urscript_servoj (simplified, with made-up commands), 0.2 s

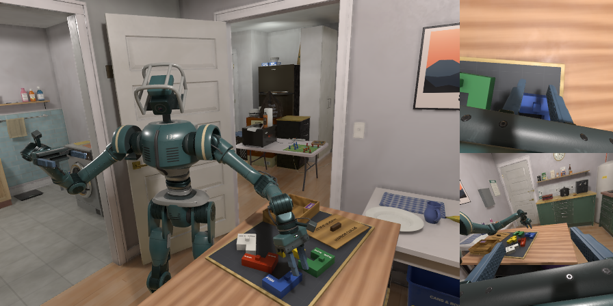R joints 36 43 1 107 -59 76 -40, 442 -192 428, 17 98 -7, 98 -17 3, 110. L joints 17 54 6 77 -144 86 37, 450 631 97, 23 30 -93, 79 -61 0, 36. Torso joints 493. Base. Camera 1217 635 685, -93 -26 -26, -26 97 -5
right: servoj([0.6355, 0.7421, 0.0154, 1.8652, -1.0304, 1.3290, -0.6921])
right: rq_move(0)
left: servoj([0.2899, 0.9469, 0.1038, 1.3522, -2.5106, 1.5036, 0.6522])
left: rq_move(171)
set_torso([0.493])
set_base([0.000, 0.000, 0.0000])

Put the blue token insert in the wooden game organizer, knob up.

left: servoj([0.2830, 0.9476, 0.1081, 1.3678, -2.5107, 1.5131, 0.6642])
set_base([0.000, 0.000, 0.0001])
